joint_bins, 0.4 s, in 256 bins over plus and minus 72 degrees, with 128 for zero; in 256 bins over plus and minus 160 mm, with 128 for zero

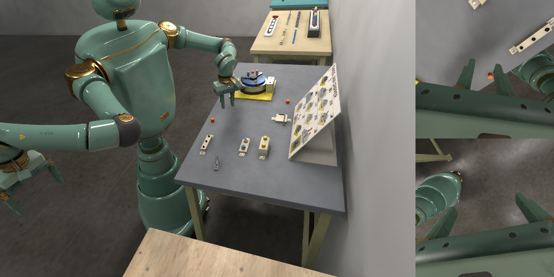R joints 83 17 77 118 39 139 -7, 162 -579 274, 0 0 -100, 0 -100 0, 110. L joints 61 47 -66 123 115 -125 70, 372 193 158, 0 0 -100, -69 -73 0, 36. Torso joints 419. Base. Camera 844 -730 805, -43 65 -63, 87 48 -10

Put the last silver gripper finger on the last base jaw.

128 128 128 128 128 128 128 255 127 92 122 104 119 121 121 82 128 128 128 128
